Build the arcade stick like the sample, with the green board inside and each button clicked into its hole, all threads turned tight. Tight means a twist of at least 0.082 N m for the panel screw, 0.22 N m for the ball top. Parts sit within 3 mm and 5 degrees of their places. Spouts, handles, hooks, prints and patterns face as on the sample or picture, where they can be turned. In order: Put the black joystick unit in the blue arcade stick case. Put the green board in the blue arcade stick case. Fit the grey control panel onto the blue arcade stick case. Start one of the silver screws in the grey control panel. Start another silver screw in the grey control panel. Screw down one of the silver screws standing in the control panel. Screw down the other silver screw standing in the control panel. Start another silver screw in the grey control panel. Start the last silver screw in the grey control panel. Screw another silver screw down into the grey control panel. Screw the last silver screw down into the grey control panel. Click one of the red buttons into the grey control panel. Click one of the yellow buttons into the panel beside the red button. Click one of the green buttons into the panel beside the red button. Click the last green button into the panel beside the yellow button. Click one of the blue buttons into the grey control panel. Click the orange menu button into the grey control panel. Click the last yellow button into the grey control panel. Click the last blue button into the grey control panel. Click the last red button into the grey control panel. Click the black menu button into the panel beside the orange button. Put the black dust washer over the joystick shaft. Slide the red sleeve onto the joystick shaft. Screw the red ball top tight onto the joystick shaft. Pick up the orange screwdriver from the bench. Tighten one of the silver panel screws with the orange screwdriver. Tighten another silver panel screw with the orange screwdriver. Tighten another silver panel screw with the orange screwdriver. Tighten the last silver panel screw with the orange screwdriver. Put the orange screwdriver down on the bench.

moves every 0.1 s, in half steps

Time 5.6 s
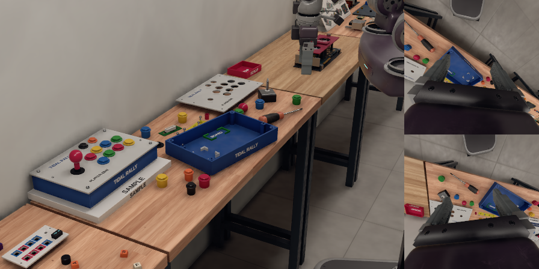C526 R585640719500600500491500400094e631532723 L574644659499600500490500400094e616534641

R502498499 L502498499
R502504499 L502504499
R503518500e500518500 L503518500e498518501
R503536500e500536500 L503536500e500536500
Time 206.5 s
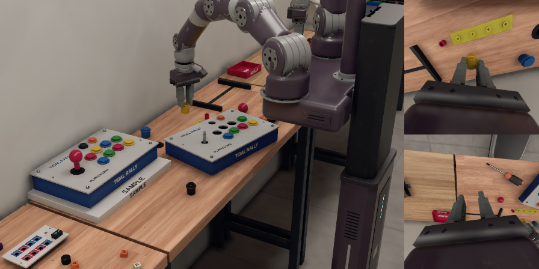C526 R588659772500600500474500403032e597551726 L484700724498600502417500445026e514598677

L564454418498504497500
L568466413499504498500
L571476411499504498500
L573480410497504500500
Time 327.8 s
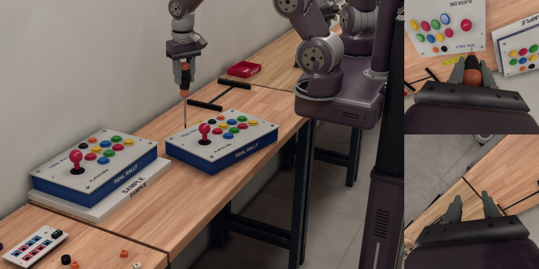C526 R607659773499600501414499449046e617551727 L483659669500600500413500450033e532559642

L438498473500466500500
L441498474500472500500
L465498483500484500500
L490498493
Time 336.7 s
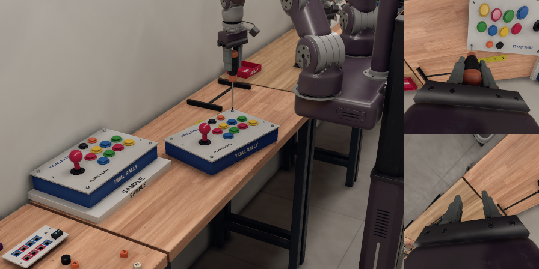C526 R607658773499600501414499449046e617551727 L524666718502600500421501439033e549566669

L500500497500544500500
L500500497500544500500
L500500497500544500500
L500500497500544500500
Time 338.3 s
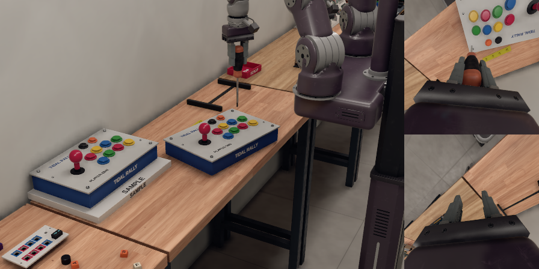C526 R607659774499600501414499449046e617551727 L530660713501600500408501461033e553559663

L564492436499462498500
L564496436499462498500
L564496436497462500500
L563498437497462500500
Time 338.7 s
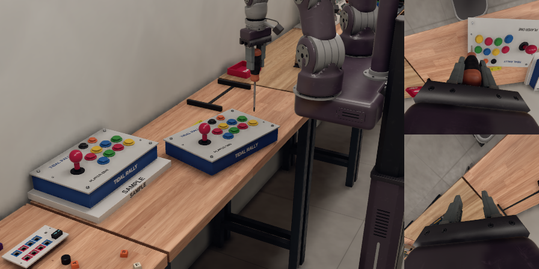C526 R607659773499600501414499449046e617551727 L543659700501600500422501437033e561552654

L563498437499462498500
L556498442499466498500e527474466
L546498451499472498500
L526500471500484500500
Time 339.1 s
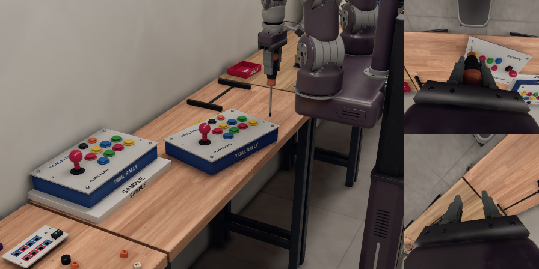C526 R607658773499600501414499449046e617550728 L555659688502600500440501420033e567547647

L509500489500494500500
hold
hold
hold
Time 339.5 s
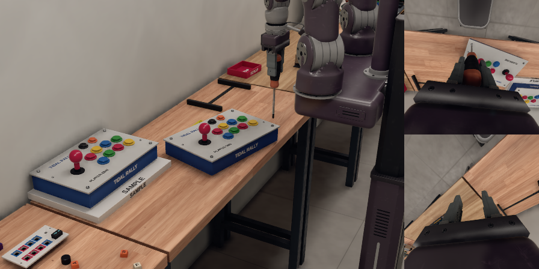C526 R607659773499600501414499449046e617550728 L556659687502600500442501419033e567547646

hold
hold
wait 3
L500502497500484500500
L500508497500470500500
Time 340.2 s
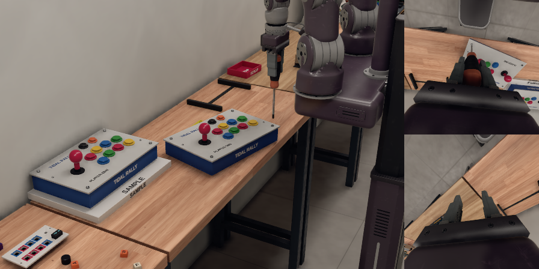C526 R607659773499600501414499449046e617550728 L556659687502600500448501415033e567547646

L500510497500466500500
L500510497502466499500
L500508497503464500500
L499508496501464502500
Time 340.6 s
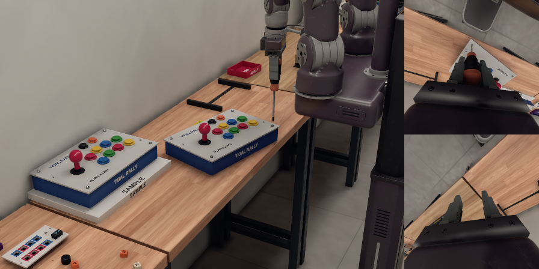C526 R607659773499600501414499449046e617550728 L556662687502600501472502404033e567548647

L499510496500464500500
L500512497500466500500
L500514497500476500500
L500516497500488500500
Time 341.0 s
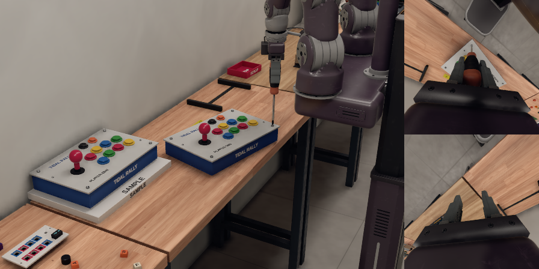C526 R607659773499600501414499449046e617550728 L556665687502600501492501400033e566549649

L499512496502494499500
hold
hold
hold
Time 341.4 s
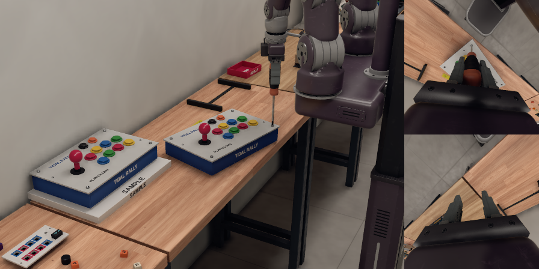C526 R607658773499600501414499449046e617550728 L556665687502600502494502400033e566549650

L502504499500518500500
L500502497500534500500
L500502497502542499500
L499502498502542499500
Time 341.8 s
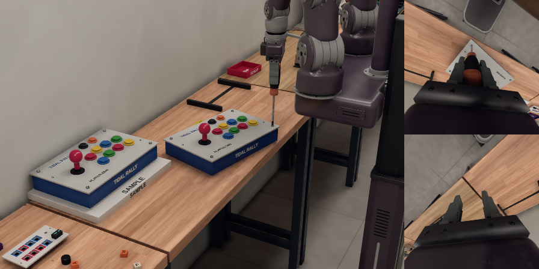C526 R607659773499600501414499449046e617550728 L556666687502600502472502404033e566550650

L499502498500542500500
L499502498500540500500
L500500497500540500500
L500500497500542500500
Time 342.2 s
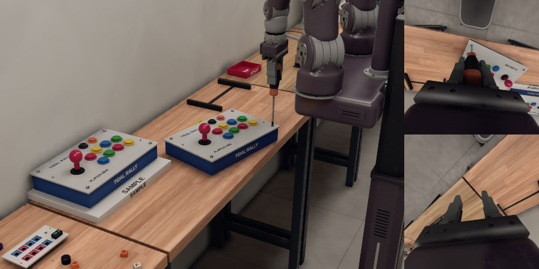C526 R607659773499600501414499449046e617550728 L556666687502600501446502416033e566550650

L499500498502544499500
L499500498500542497500
L500500497500542500500
L502500499500542500500
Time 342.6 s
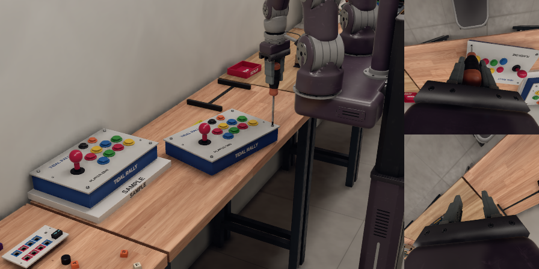C526 R607658773499600501414499449046e617550728 L556666687502600500423502436033e566550651

L500500497500542500500
L500500497502544499500
L500500497502544499500
L500500497500540500500
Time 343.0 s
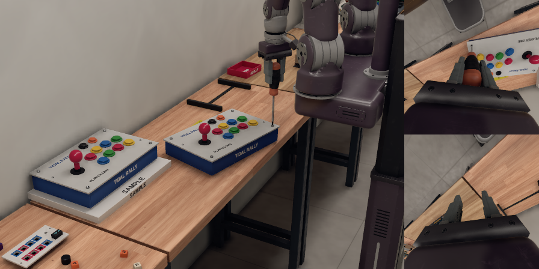C526 R607658773499600501414499449046e617550728 L556666687502600499408502460033e566550651

L500500497499526498500
hold
hold
L502500499502504499500
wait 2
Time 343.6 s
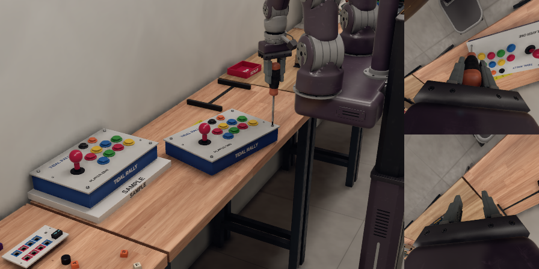C526 R607658773499600501414499449046e617550728 L556666687502600499406501467033e566550651

L500498497500494500500
R496498495498502501500 L500494497502486499500
R481498481495510506500 L499482498503486498500
R462498465489520513500 L494470502508490497500
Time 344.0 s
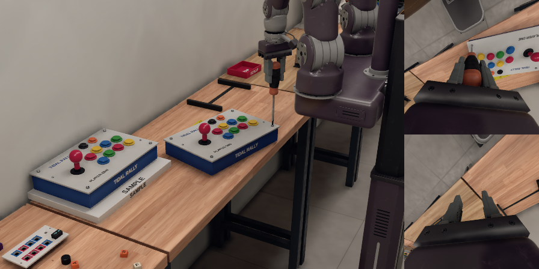C526 R605659772497600499413497451046e617550728 L556664687503600500408502460033e566549650

R442498448485524516500 L480472507516488495500
R428498439483526517500 L468482514527484493500
R420498435483526517500 L460492519531482492500
R419498433482524516500 L455496520534482492500
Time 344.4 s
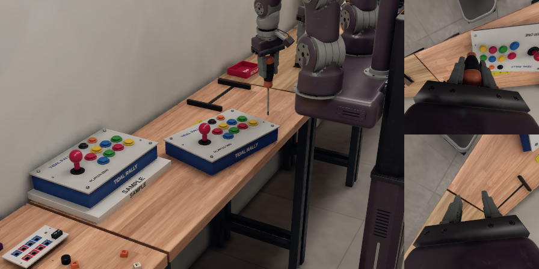C526 R591659761485598490407482469046e614550725 L550661690507598517413514452033e563548643

R422498433481524514500 L455498520533482491500
R423498432479524515500 L457498519532482489500e479520481
R423498432479524515500e493504490 L457500519532482489500e478524484
R422498433478524514500 L457500519532482489500
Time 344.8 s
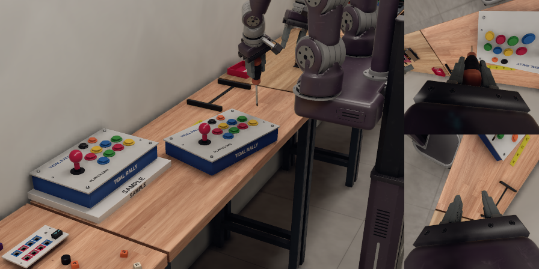C526 R575659747473594480405470489046e611550722 L541661695510591541422533447033e559552639

R422496433476524515500 L455498520532484486500
R422496433475524513500e487504499 L457498519532484486500e466530495
R423496435477524512500 L456498517532484486500
R423498435477522512500 L456498517531484485500
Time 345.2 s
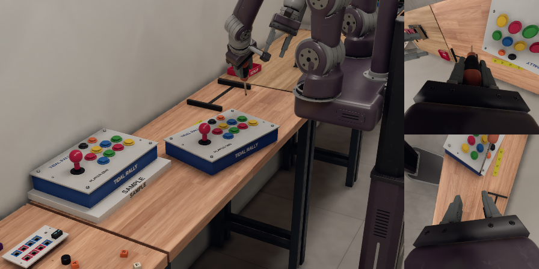C526 R558658733461587470408463510046e605552721 L531661699513578561433552448033e552558638

R423498435474522512500 L457498516528488484500
R423496435473520510500 L463500514523490488500
R424496434473520510500 L479500508514494492500
R427496437473520510500
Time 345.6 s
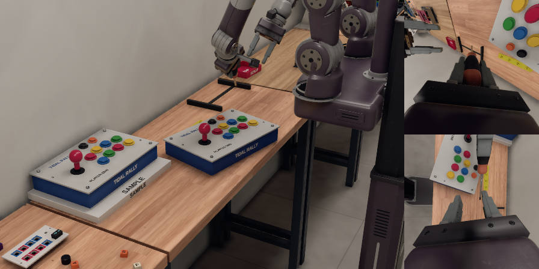C526 R542658720451578461413461531046e598555720 L523661702515565574442566453033e545564638

R438496446475518510500
R455496459479514508500
R475496476
hold
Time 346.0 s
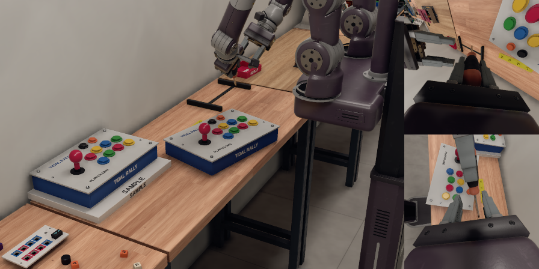C526 R531657711444570456419463544046e593558719 L523661702514565574442566453033e545564638

R500498497498502501500
hold
hold
hold
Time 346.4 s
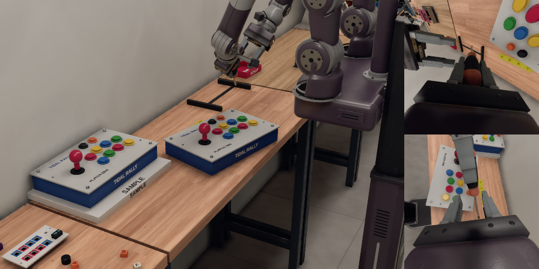C526 R531657711443569456419463545046e593558719 L523661702515565574442566453033e545564638

hold
hold
R502500503 L504498502
hold
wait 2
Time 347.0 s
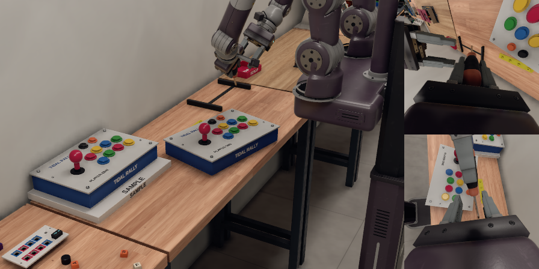C526 R531657711443569456419462545046e593558719 L524661702515565574442566453033e545565638

hold
B500506500
B501517499
B501530499
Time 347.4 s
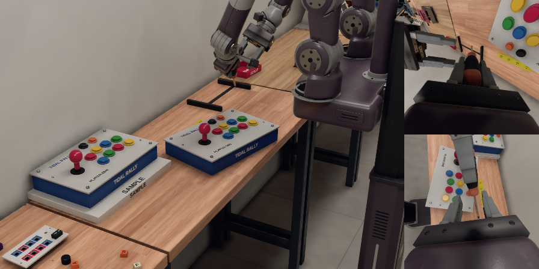C526 R530657709443569455419462546046e591558717 L522661700514566574441566453033e543565636

B501542499
B501552499
B502559498
B502563498
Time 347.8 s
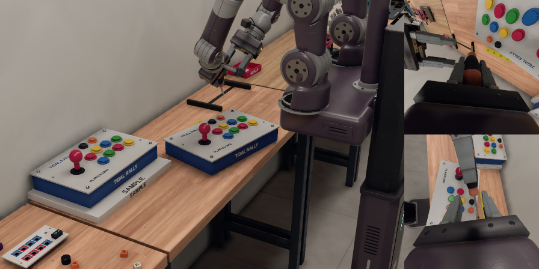C526 R517657688443569456419462546046e581558699 L510661679515565574442566453033e532565618

B502566497
B502566497
B502564498
B502558499
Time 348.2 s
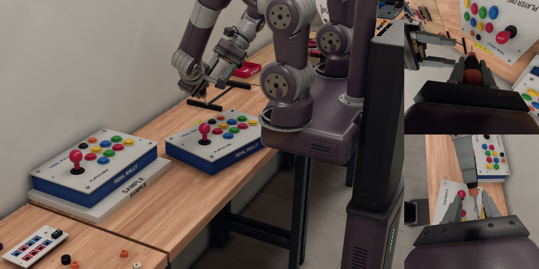C526 R503657666443569456420463546046e567558676 L495661657516565574441566454033e518565596

B502551499
B501542498
B501531499
B501519499
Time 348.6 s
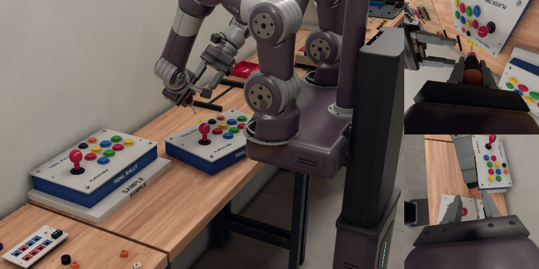C526 R494657652442569457420462546046e557558660 L487661643516565574441567454033e508565580

hold
hold
hold
hold
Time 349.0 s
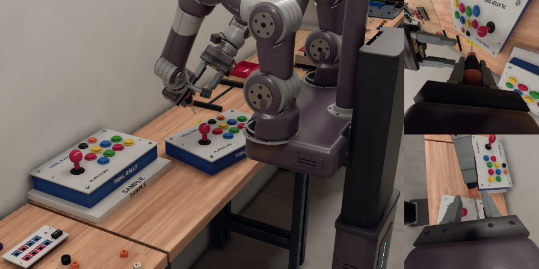C526 R495657653442569457420463547046e556558659 L487661644516566574441566454033e507565579

hold
R481514484
R465530476501500502500
R461540474
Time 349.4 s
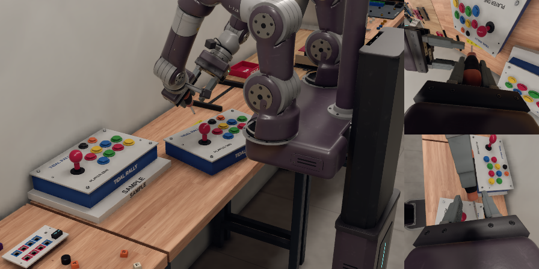C526 R490661649442569457420462546046e553561659 L487661643516565574441566454033e507565579

R468538476
R481524484
hold
hold
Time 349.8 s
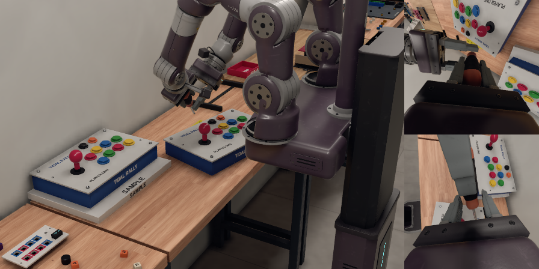C526 R486666646442569457420462547046e547565658 L487661643516565574441566454033e507565579

hold
hold
hold
R502498499500500500460
R502498499500500500460
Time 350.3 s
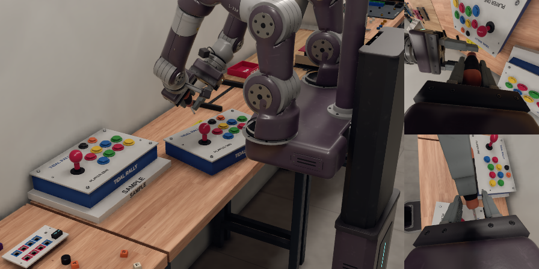C526 R486666647442569457420462547037e547565658 L487661643516565574441566454033e507565579

R502498499500500500463
hold
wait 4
L502498499500500500513
hold
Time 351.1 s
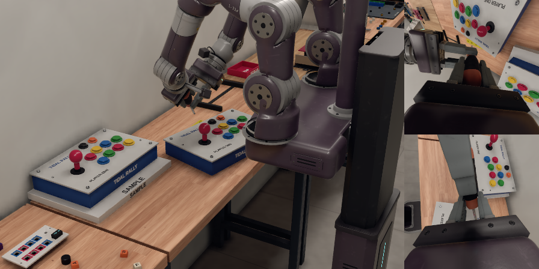C526 R486666647442569457420462547029e547565658 L487661643516565574441566454039e507565579

hold
hold
L501492492
L499482478
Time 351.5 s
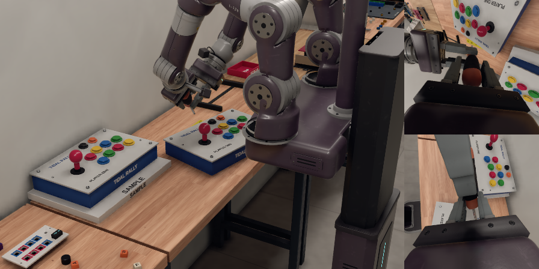C526 R486666647442569457420462547029e547565658 L486660642516565574441566454046e507564578

L496472468
L495464462
L494462458
L493462456
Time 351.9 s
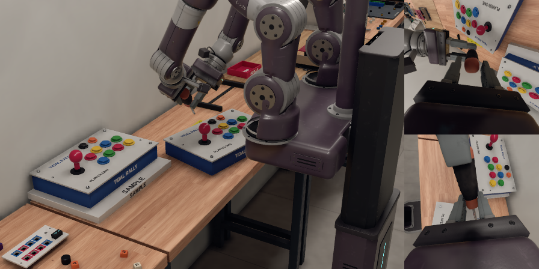C526 R486666646442569457420462547029e547565658 L485653634515565574441566454046e510559573

R511502509502502496500 L491464450494502502500
R529510526503506488500 L487468435486504505500
R549520546504508482500 L484478417479504508500
R566528566505510479500 L483492401474504509500
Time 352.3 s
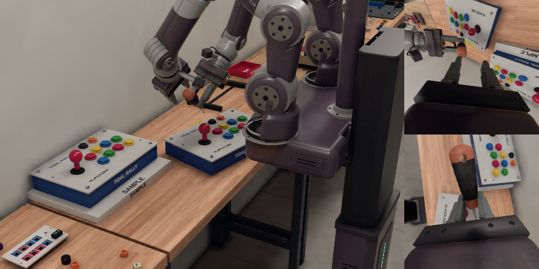C526 R493669654447575461419468549029e549565660 L481648619514573567437559449046e515553566

R577532578506510478500 L481504393473504510500
R582534581506510478500 L480512388473506510500
R582534581506512478500 L479516387471506508500
R582534581507512480500 L479518387471506508500
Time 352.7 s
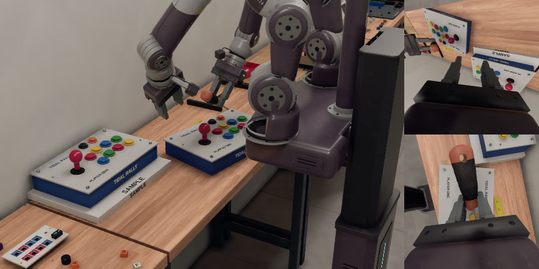C526 R509677671456584468419479555029e553565670 L477650595511585551432544441046e517551560

R582536581509512479500 L479520387471506508500
R582536581509512479500 L481520385471506508500
R583534583509512479500 L480518384471506508500
R583534583509512479500 L478516385470506510500
